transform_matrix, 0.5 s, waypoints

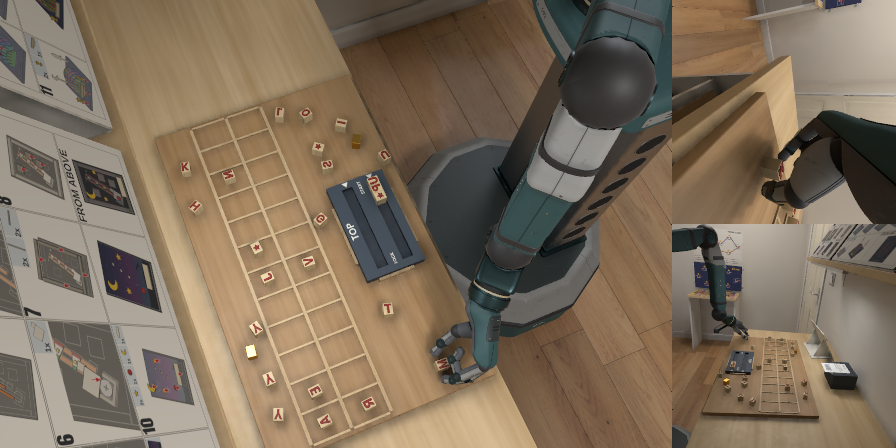R 472 374 38, 67 -5 -74, 7 100 0, 18, tips 15 24 125, 15 70 126, 7 43 74. Base. Camera 753 526 1206, -17 -35 -92, -92 38 2
matrix: -0.737 0.068 0.673 0.472 0.050 0.998 -0.046 0.374 -0.674 -0.001 -0.739 0.038; gripper: 0.018; thumb: 0.015 0.024 0.125; index: 0.015 0.070 0.126; middle: 0.007 0.043 0.074
base: 0.000 0.000 0.000

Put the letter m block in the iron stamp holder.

matrix: -0.865 0.347 0.362 0.473 0.321 0.938 -0.133 0.374 -0.386 0.001 -0.923 0.058; gripper: 0.019; thumb: 0.015 0.022 0.125; index: 0.015 0.071 0.125
